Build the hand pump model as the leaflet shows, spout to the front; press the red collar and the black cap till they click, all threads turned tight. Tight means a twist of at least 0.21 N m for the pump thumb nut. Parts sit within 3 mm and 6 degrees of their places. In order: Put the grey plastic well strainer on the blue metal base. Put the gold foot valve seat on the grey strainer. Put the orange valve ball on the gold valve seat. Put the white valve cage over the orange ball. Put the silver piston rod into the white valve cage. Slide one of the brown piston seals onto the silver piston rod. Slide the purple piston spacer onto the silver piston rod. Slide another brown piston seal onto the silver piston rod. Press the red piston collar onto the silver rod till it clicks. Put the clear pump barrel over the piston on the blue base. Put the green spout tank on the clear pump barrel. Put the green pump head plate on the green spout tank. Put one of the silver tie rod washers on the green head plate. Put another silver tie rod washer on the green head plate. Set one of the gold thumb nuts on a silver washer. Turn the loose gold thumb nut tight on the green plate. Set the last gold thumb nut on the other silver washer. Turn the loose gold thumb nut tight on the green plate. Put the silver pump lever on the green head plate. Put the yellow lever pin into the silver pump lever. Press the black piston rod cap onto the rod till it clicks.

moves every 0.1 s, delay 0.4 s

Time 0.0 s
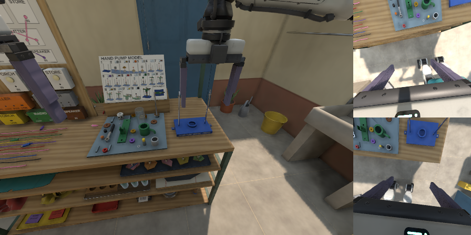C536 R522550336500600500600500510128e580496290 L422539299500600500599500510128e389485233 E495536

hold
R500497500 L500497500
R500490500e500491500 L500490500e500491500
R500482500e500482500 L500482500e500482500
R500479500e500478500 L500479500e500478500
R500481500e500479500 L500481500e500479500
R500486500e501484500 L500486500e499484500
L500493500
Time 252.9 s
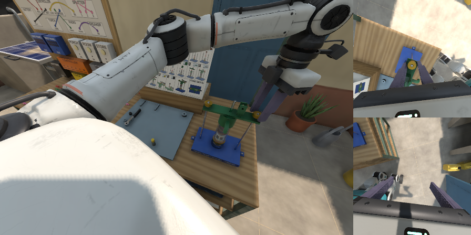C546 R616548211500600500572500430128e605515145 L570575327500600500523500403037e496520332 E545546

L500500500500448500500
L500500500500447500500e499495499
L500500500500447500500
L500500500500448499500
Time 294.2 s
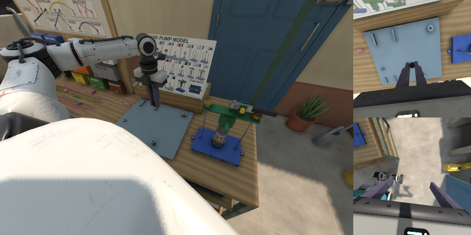C546 R616548211500600500572500430128e604515145 L475598368500600501592500460017e408532330 E545546

L542473481
L542472482
L542472482e537477505
L542471482500499499500
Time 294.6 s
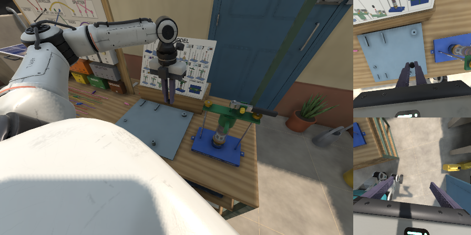C546 R616548211500600500572500430128e605515145 L494586360500600500592500461017e421525337 E545546

L541471482
L541471481
L542473481
L543474480500499500500e543480491
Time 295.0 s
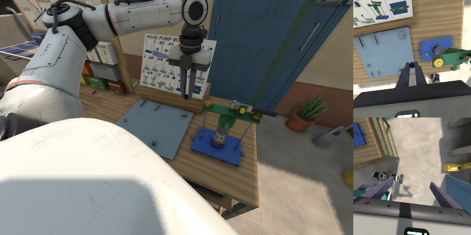C546 R616548211500600500572500430128e604515145 L512574352499600500592500462017e437517341 E545546

L544480480e543483489
L545489480e544489488
L539500483e536496490
L526510489
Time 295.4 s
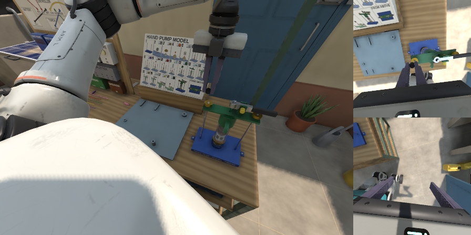C546 R616548211500600500572500430128e605515145 L530561344500600499593500463017e454508340 E545546

L513513495
L504510499
L501506500
L500503500
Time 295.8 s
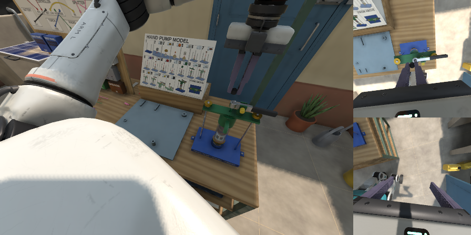C546 R616549211500600500572500430128e604515145 L548558336499600499593501463017e473503336 E545546

hold
hold
L499504500
L499508500
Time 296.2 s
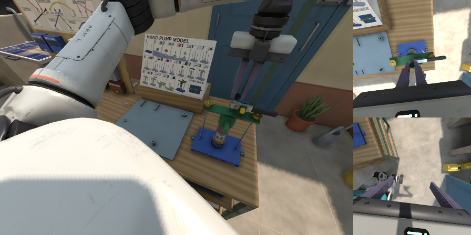C546 R616548211500600500572500430128e605515145 L550562335500600500593500463017e476505336 E545546

L500510501
L500509501
L500508500
L500507500
L500507500
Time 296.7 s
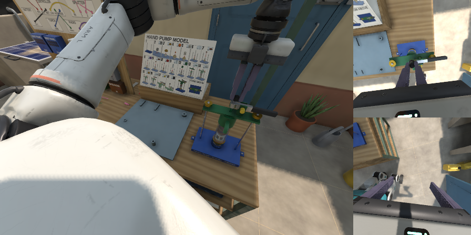C546 R616548211500600500572500430128e605515145 L550564335500600500593500463017e476506336 E545546

L500507500
L500504500
L500502500
L500501500
